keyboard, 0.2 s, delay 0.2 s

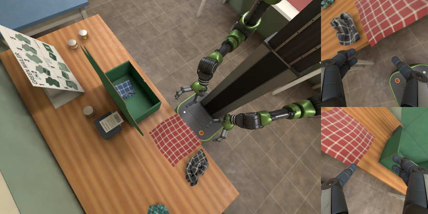R 226 792 315, -64 62 -46, -76 -55 33, 81, tips 0 -50 146, 12 48 147, -12 48 146. L 429 884 145, -50 74 -44, -17 41 89, 81, tips 0 49 146, 12 -50 147, -12 -48 147. Base. Camera 934, 11 94 32, 99 -12 0

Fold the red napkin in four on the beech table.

R> d5 f12 s1 i2 q2 j5 x12 thumb 0 2 0 index 0 -2 0 middle 0 -2 0 L> a2 f5 s1 k6 e3 x13 thumb 0 -3 0 index 0 3 0 middle 0 2 0
